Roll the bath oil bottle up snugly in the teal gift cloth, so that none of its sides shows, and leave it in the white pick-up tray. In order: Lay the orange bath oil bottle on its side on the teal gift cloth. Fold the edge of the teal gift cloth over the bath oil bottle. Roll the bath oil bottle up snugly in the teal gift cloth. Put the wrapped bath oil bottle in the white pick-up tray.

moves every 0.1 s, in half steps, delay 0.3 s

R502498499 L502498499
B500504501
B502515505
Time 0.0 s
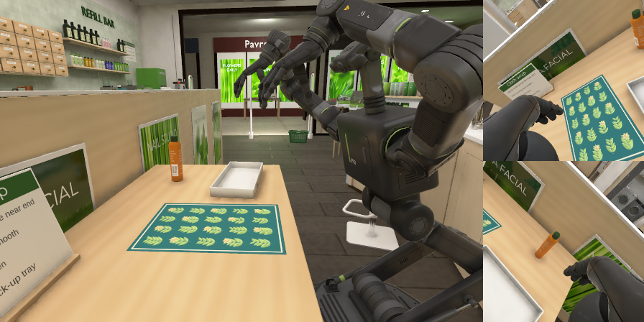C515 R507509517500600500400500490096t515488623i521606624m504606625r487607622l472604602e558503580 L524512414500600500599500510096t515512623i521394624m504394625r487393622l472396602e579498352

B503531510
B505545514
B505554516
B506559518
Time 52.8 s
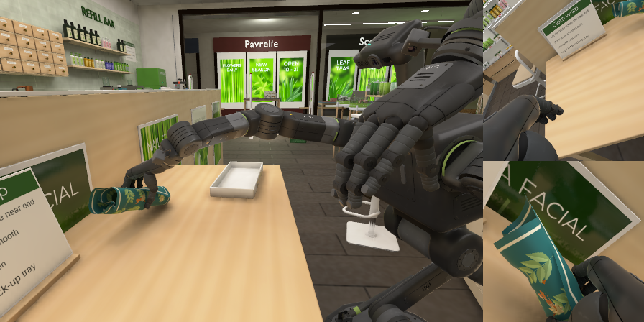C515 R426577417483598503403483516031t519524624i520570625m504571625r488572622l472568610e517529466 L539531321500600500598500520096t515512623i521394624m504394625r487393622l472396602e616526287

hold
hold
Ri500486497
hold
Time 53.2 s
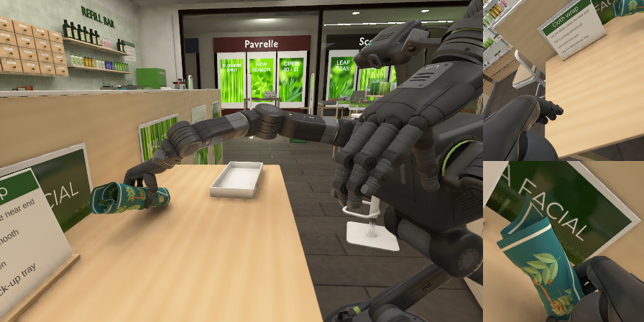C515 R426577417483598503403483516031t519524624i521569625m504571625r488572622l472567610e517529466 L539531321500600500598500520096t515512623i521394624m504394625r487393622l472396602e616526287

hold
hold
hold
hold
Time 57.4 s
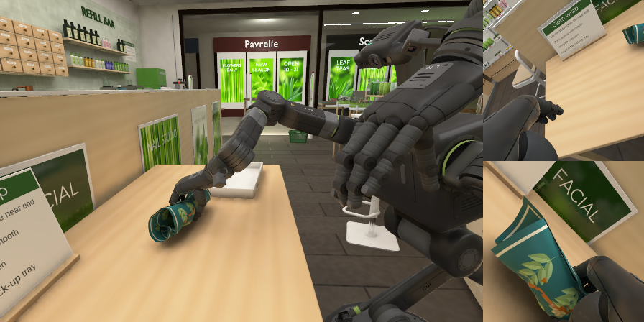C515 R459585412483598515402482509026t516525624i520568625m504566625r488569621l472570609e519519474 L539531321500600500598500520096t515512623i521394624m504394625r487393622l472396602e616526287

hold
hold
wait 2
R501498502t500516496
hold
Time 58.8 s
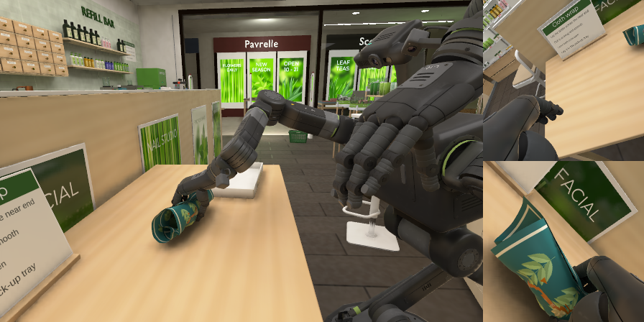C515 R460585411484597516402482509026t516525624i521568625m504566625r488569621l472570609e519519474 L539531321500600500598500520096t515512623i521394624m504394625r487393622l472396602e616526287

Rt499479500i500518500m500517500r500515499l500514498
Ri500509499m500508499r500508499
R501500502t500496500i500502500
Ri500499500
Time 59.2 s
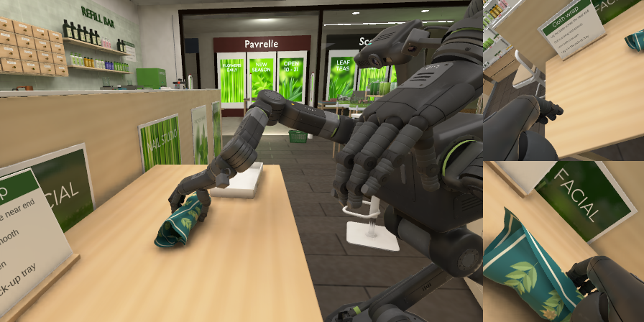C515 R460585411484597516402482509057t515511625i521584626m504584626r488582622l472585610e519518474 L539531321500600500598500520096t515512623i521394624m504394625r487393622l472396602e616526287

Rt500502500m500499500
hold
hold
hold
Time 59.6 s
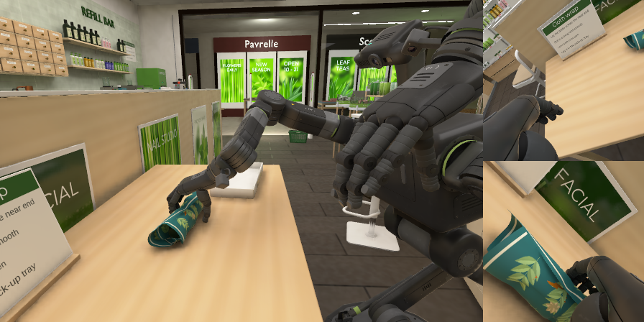C515 R460585411484597516402482509069t515504624i521589626m504589625r487589622l473591609e519519474 L539531321500600500598500520096t515512623i521394624m504394625r487393622l472396602e616526287

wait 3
R502494504
R502490504498500501500
R503484503496498502500
R505474502493498503500
R508458503490498507500
R508450503488498507500
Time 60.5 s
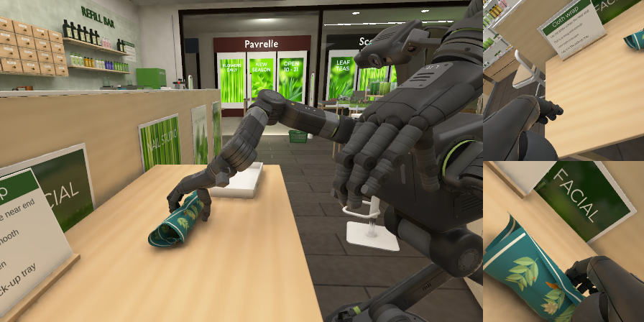C515 R460584412484597515402482509067t515506624i521588626m504588625r487589622l472591609e519518474 L539531321500600500598500520096t515512623i521394624m504394625r487393622l472396602e616526287

R506452504488498507500
R506460504490498507500
R506464504490498507500
R504474505493500503500
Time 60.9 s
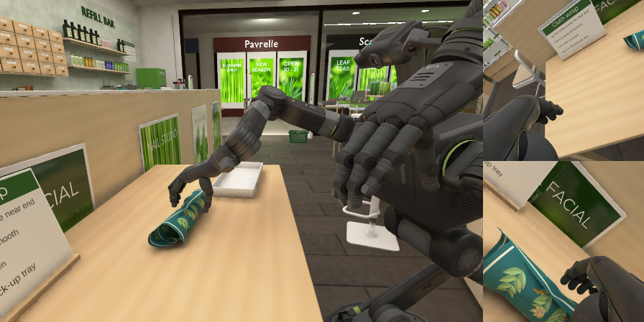C515 R461576411480598508403479508067t515506624i521588626m504588625r487589622l472591609e520515479 L539531322500600500598500520096t515512623i521394624m504394625r487393622l472396602e616526287

R502486504496500502500
hold
hold
hold
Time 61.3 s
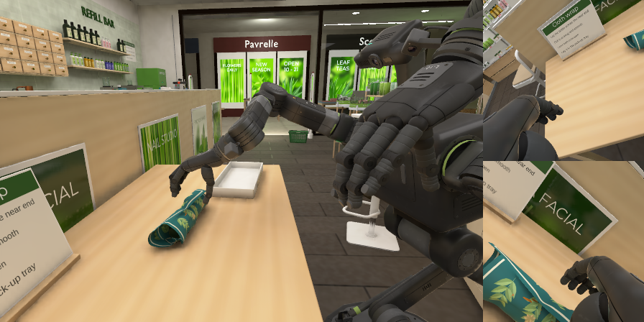C515 R462570412476597502403476509067t515506624i521588626m504588625r487589622l472591609e521512483 L539531322500600500598500520096t515512623i521394624m504394625r487393622l472396602e616526287

Rt504501501i500503500m500501500
Rt529517500i501515497m500509501r500503500
Rt552542488i503529491m500526500r499516499l498506498
Rt552566470i505546477m500548489r497538491l494515492
Rt523575455i505539476m500552478r496545482l490525483
Rt492562459m500537479r496533483l490523482
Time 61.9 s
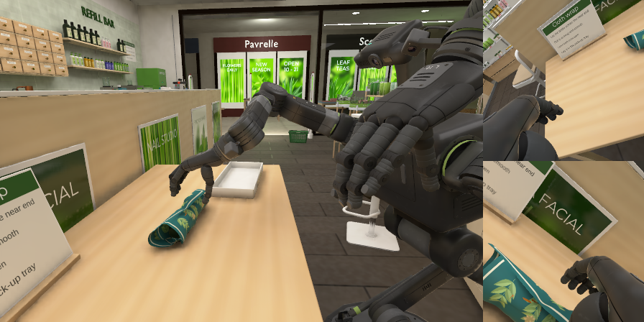C515 R462570412476597502403476509068t517506625i521590626m504589625r487589622l472591609e521512483 L539531321500600500598500520096t515512623i521394624m504394625r487393622l472396602e616526287

Rt483535476i501510490m500516488r498515489l494515487
Rt490513490m500506494r499509491l497507493
Rt492504499i500502498r499507493l499504495
R509506501500500504500
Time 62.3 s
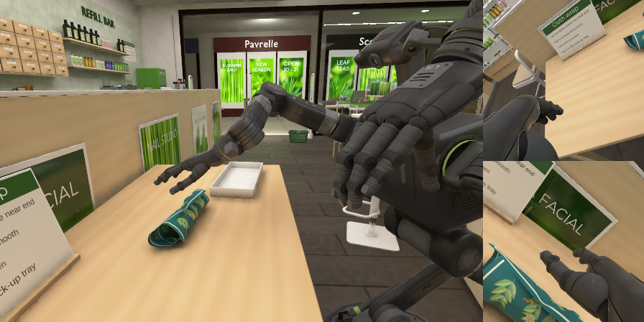C515 R462570412476597502403476509040t572588583i526639601m504647608r484635607l463614594e521512483 L539531321500600500598500520096t515512623i521394624m504394625r487393622l472396602e616526287

R523528499500502511500r500502498
R541554495502502521500t498501500
R553574492504502529500
R555580492504502529500
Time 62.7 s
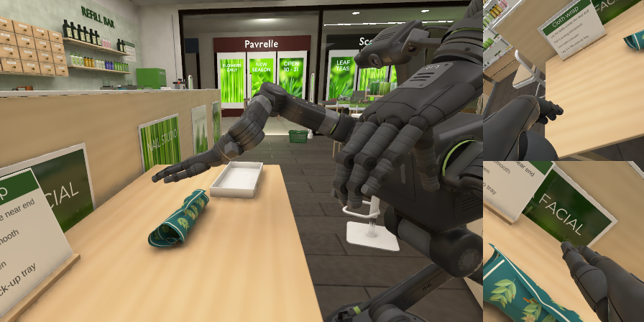C515 R462571411475597502404475509030t557603575i527643597m504653602r482645597l461622586e521512483 L539531321500600500598500520096t515512623i521394624m504394625r487393622l472396602e616526287

R544578492503502523500
R527564497502502514500
R512546502
R499526503
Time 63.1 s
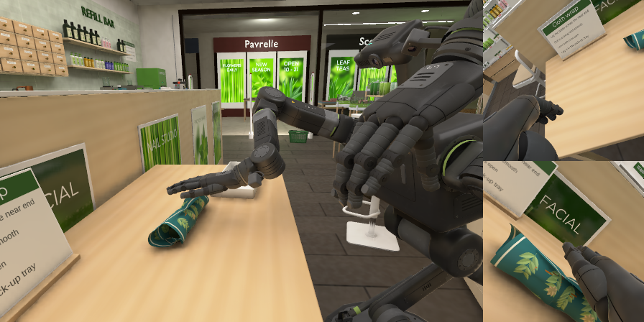C515 R471584410459591504409459510029t555604575i527643597m504653602r482645597l460622585e519517478 L539531321500600500598500520096t515512623i521394624m504394625r487393622l472396602e616526287

R486512504
R472502506
R456500508l500500501
R439498509l500499502
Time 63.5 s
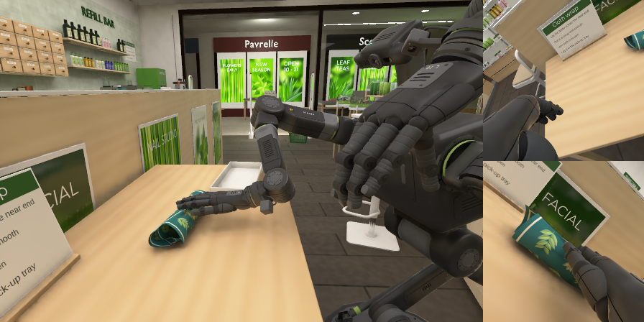C515 R474594409453588506412453510029t555604575i527644597m504653602r482645597l460622585e517524473 L539531321500600500598500520096t515512623i521394624m504394625r487393622l472396602e616526287

R429496511
R429492511l500498503
R435494511l500499501
R449496509
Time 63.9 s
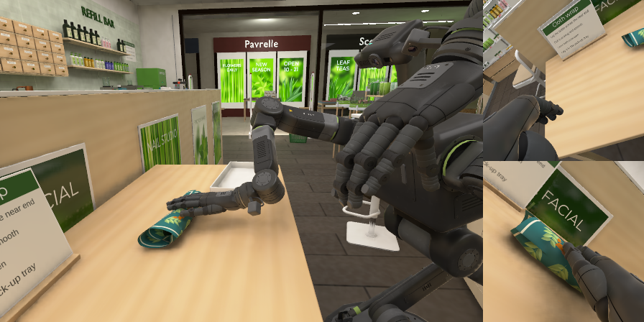C515 R465595410454588506412453510029t555604575i527643597m504653602r482645597l460624583e517525474 L539531321500600500598500520096t515512623i521394624m504394625r487393622l472396602e616526287

R464498507t501499501l500501498
R480498504l499502497
R488498503l499502497
hold
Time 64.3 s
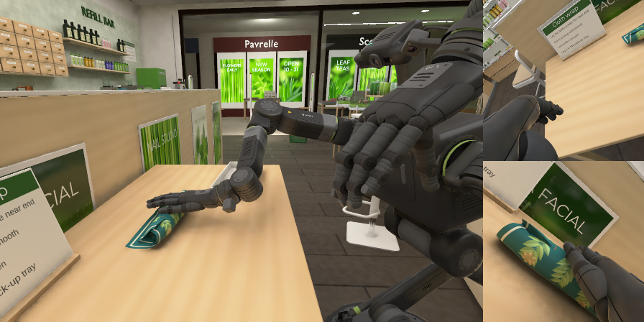C515 R453594412454588506412453510029t555604574i527643597m504653602r482645597l460622587e517526475 L539531322500600500598500520096t515512623i521394624m504394625r487393622l472396602e616526287

R498498501
R501490502
R503480501t501499501
R507472501
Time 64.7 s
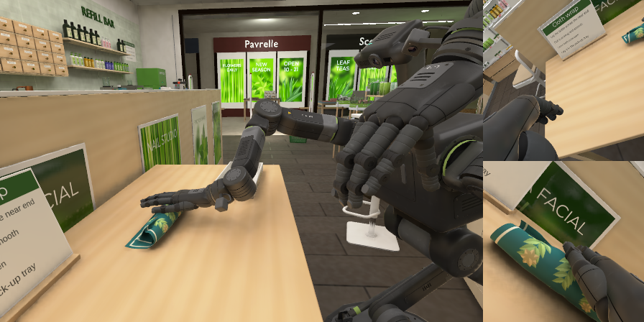C515 R449593412454588505412453510029t555604574i527643597m504653602r482645597l460620588e517527475 L539531321500600500598500520096t515512623i521394624m504394625r487393622l472396602e616526287

R518472501t500501500e505478502
R534480498e504480500
R555492496e505482496
R560506494t501500500e502492495
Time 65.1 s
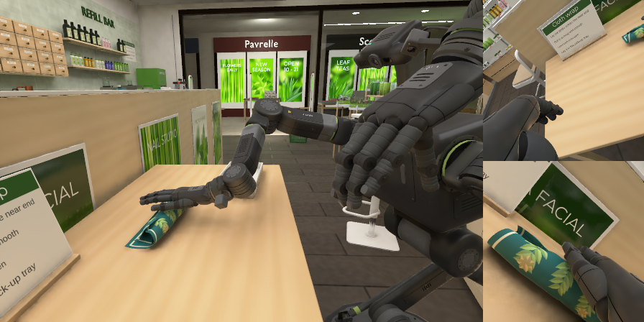C515 R449591412454588506412453510030t556603575i527643597m504653602r482645597l460620589e517525475 L539531321500600500598500520096t515512623i521394624m504394625r487393622l472396602e616526287

R549518497t501500500
R528528499
R512526502t498501500
R496518502
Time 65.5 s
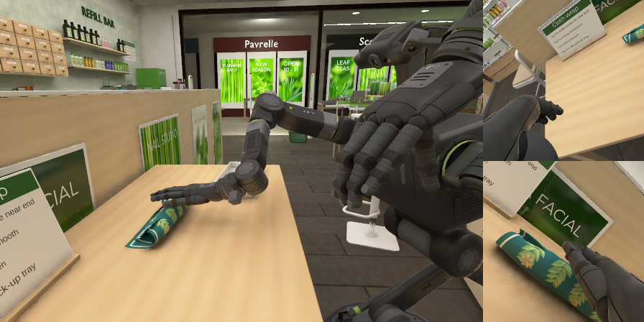C515 R458589411453588505412453510029t556604574i527643597m504653602r482645597l460620589e518521475 L539531321500600500598500520096t515512623i521394624m504394625r487393622l472396602e616526287

R482510503t499500500
R464506507l500502497
R441502510
R422500512l500501498e493534509
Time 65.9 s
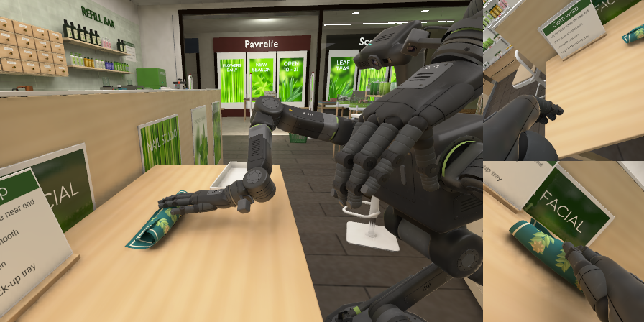C515 R461594411453588506412453510029t556604574i527643597m504653602r482645597l460621588e517524474 L539531321500600500598500520096t515512623i521394624m504394625r487393622l472396602e615526287

R405496512l500502497e492542508
R398496516l500502497
R395498515l500502497
R401496512l499501498
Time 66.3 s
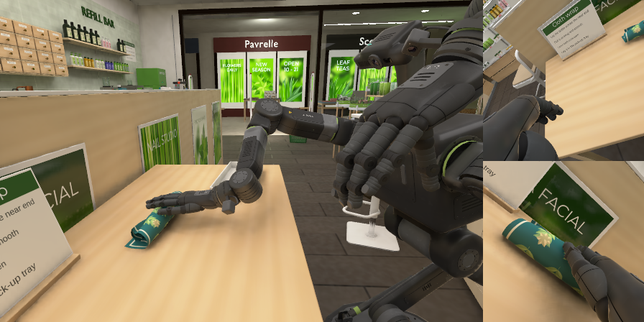C515 R450594412453588506412453510029t555604574i527643597m504653602r482645597l460623586e517527474 L539531321500600500598500520096t515512623i521394624m504394625r487393622l472396602e615526287

R414498513t501499502
R435498511l499501498
R451498508l500502497
R468500507
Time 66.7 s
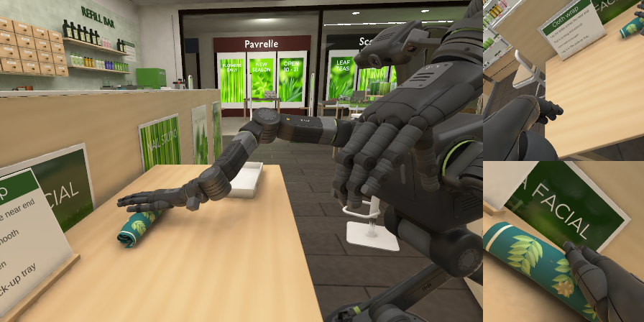C515 R430594414454589506412454510029t555604574i527643597m504653602r482645597l461622586e516534471 L539531321500600500598500520096t515512623i521394624m504394625r487393622l472396602e616526287

R481502506t501500500
R492500506
hold
R500492504
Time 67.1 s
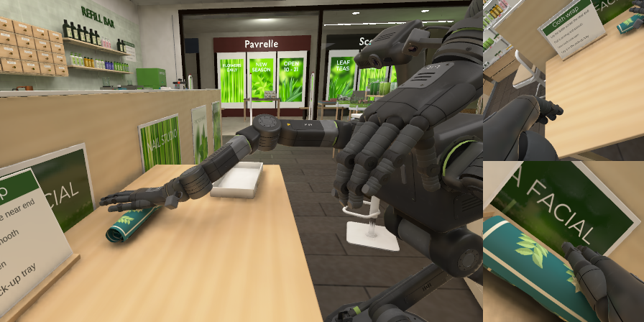C515 R419593415454589506412454510030t556603575i527643597m504653602r482645597l460622587e516539466 L539531321500600500598500520096t515512623i521394624m504394625r487393622l472396602e616526287

R502482504t498501500
R502464504499500498500
R506444504498500494500
R511430504496502486500t500500499
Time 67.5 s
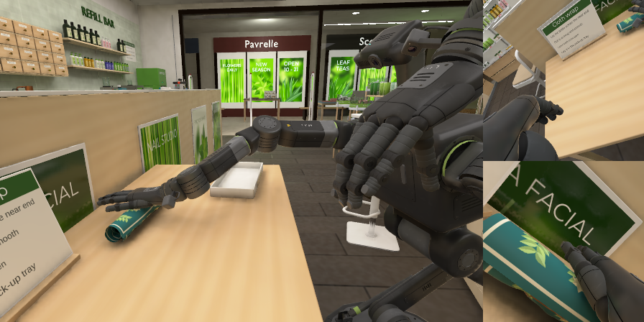C515 R418593415454589506412454510030t558603575i527643597m504653602r482645597l461622587e516539465 L539531321500600500598500520096t515512623i521394624m504394625r487393622l472396602e616526287

R518428507496504476500t501500500
R521432508496504469500t499500500
R521440508496504469500t499500500
R518452506497504473500
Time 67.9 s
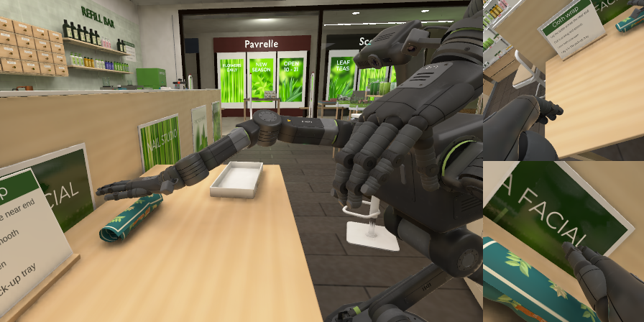C515 R419584416458590505410457511029t556604575i527643597m504653602r482645597l461622587e516533467 L539531322500600500598500520096t515512623i521394624m504394625r487393622l472396602e616526287

R515462504498502479500
R512474502499502487500
R506484504
R503494503499500498500
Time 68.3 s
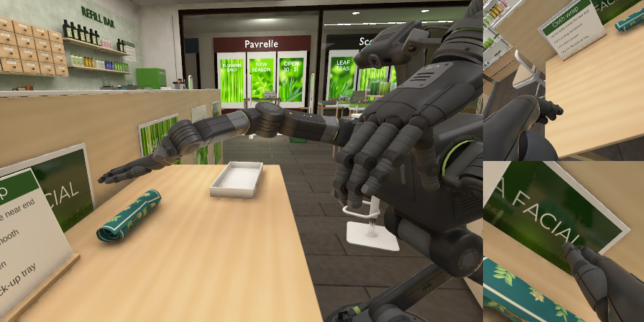C515 R423573417475597503404475514029t555604574i527643597m504653602r482645597l461622587e517527466 L539531322500600500598500520096t515512623i521394624m504394625r487393622l472396602e616526287

hold
hold
hold
hold
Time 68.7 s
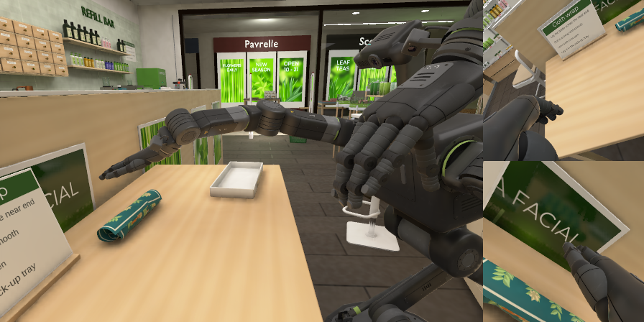C515 R425569417483599503403483515029t555604574i527643597m504653602r482645597l461622587e518526464 L539531321500600500598500520096t515512623i521394624m504394625r487393622l472396602e616526287

Rt503499500i500499501l499502498
Rt518484510i499492509m500495505r500498502
Rt522456528i496479519m500483514r502490510l501498502
Rt503426544i495470523m500470519r503482515l505491510
Rt462410542i496471518m500466517r504474518l508489512
Rt445428525i498481510m500470510r503472515l509488511
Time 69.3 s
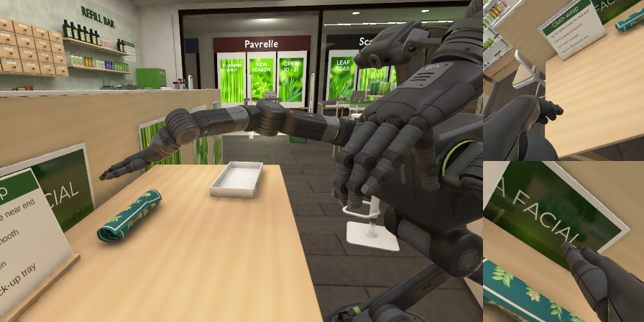C515 R425569417483599503403483515031t560601576i526642599m504652603r482645598l460623585e518526465 L539531321500600500598500520096t515512623i521394624m504394625r487393622l472396602e616526287

Rt452456507l507489509
Rt475477497r501489504l504492506
Rt489489497
R499502503t495503499i500495501m500494500r500494500l501495503
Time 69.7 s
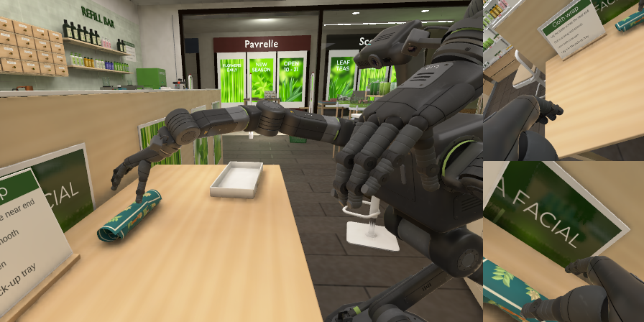C515 R425569417483599503403483515087t542510626i521609623m504615624r486618618l468612596e518526465 L539531321500600500598500520096t515512623i521394624m504394625r487393622l472396602e616526287

R495512504t497512501i500490501m500489500r500489500l502492504
R491528504500498500500i500488501m500488500r500488500l501492504
R491542504t500505500i500489500m500488500r500488500
R494548502501498502500t500504500i500495500m500495500r500495500l500495502
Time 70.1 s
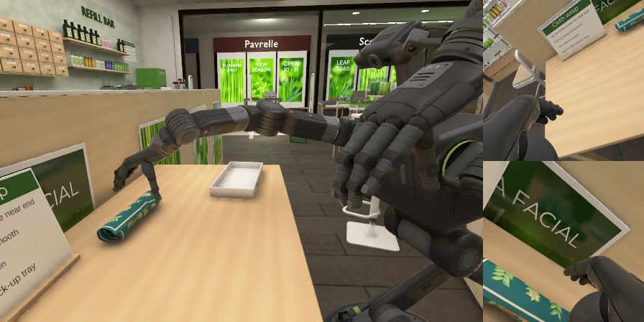C515 R425569417483599503403483515096t516490624i521605625m504606625r487606622l471604603e518526464 L539531321500600500598500520096t515512623i521394624m504394625r487393622l472396602e616526287

R499546503t500503500i500496500m500495500r500496500l500495502
R501538502t500508500i500497500m500499500
R502528504t500501500i500499500m500498500
R503518501t500505500i500497500m500498500
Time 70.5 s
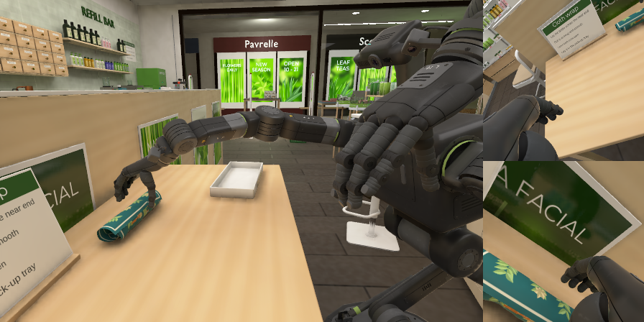C515 R422577417483598503403483514075t515501625i521591625m504591625r487592621l472595607e517531463 L539531321500600500598500520096t515512623i521394624m504394625r487393622l472396602e616526287

R503508503t500498500i500501500m500499500
hold
hold
hold
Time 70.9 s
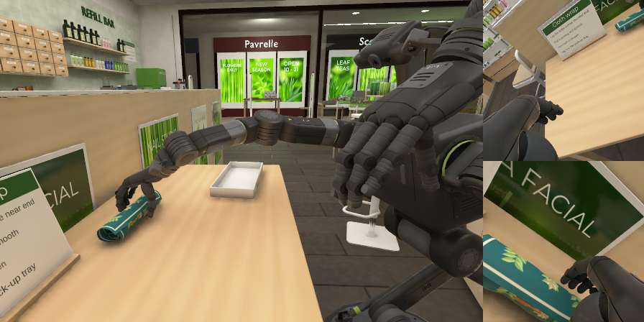C515 R422583417482598503403482514068t515506625i521589625m504590625r487590621l472591608e516534464 L539531321500600500598500520096t515512623i521394624m504394625r487393622l472396602e616526287

Rt500501500i500498500m500498500r500497500l500495501
Rt500507500i500492500m500492500r500492500l500489501
Rt500511500i500488500m500488500r500488500l500486501
Rt500511500i500488500m500488500r500488500l500488500
Rt500510500i500488500m500488500r500488500l500489500
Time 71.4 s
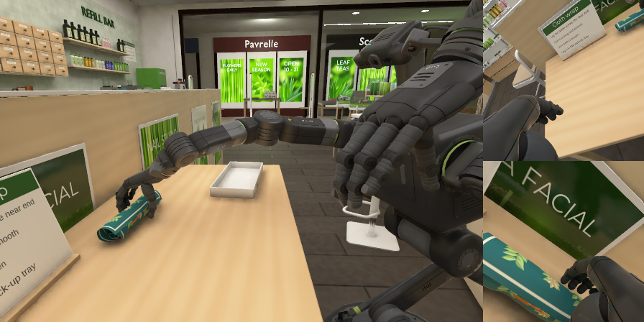C515 R422584417482598503403482514068t515505625i521588625m504588625r487589621l472588609e516534464 L539531321500600500598500520096t515512623i521394624m504394625r487393622l472396602e616526287

Rt500510500i500489500m500489500r500489500l500496500
Rt500510500i500495500m500494500r500495500l500496500
Rt500500499i500494499m500497499r500494500
R503500501t500512498i500493498m500495498r500492500l501495500
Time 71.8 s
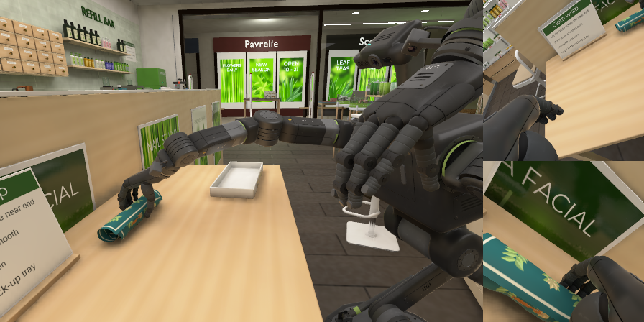C515 R422584417482598503403482514045t515516625i521575625m504576626r487576622l472574609e516534464 L539531321500600500598500520096t515512623i521394624m504394625r487393622l472396602e616526287

Rt501523495i500487497m500492497
Rt502534492i499483496m500490497r501493498
Rr501493498
hold
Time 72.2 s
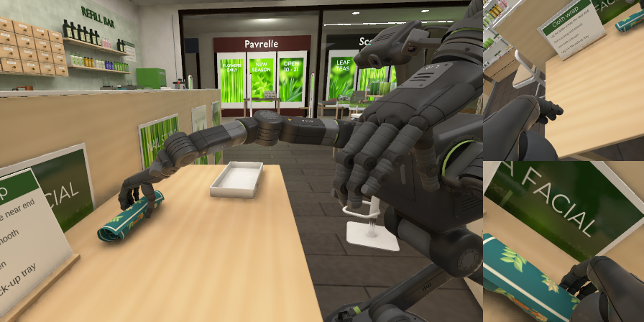C515 R422584417482598503403482514044t516512625i521571625m504571625r487570623l472569610e516534464 L539531321500600500598500520096t515512623i521394624m504394625r487393622l472396602e616526287

Rr501494498
Rl500499500
Rt500534492i500482496
Rr500495499
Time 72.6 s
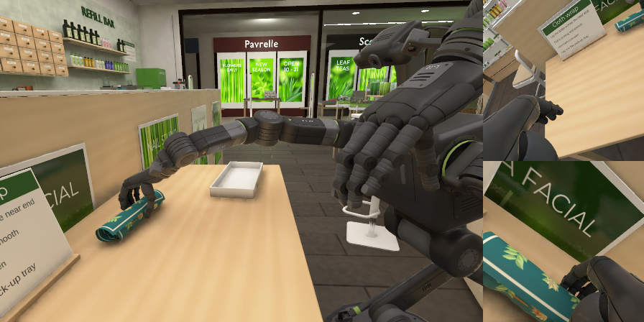C515 R422584417482598503403482514043t517513625i520572626m504571625r487570622l473567610e516534464 L539531321500600500598500520096t515512623i521394624m504394625r487393622l472396602e616526287

Rl500499500
Ri500481495m501489497
Rt501535491l500498500
R503492503
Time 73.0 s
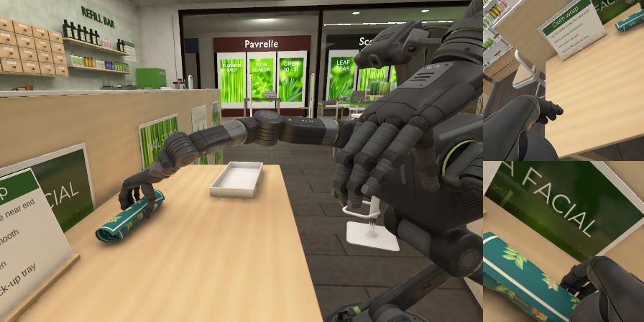C515 R422584417482598503403482514043t517513625i521572626m504571625r487570622l473567610e516534464 L539531321500600500598500520096t515512623i521394624m504394625r487393622l472396602e616526287

R503484501
R501474502
R501464502
R503460503m500489497
